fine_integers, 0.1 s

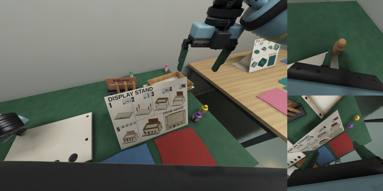R 458 -177 1194, 0 0 -100, 0 -100 0, 110. L 343 681 873, 13 70 -70, 98 -18 0, 21. Base. Camera 162 2 1371, 67 1 -74, 2 -100 0
45786,-17690,119358,-31415,-10,4,11000,34345,68133,87261,-19335,-16121,-8043,2066,0,0,0

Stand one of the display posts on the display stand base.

45760,-17713,119370,-31414,-10,6,11000,34345,68135,86963,-19359,-16132,-8030,28,-6,-8,0
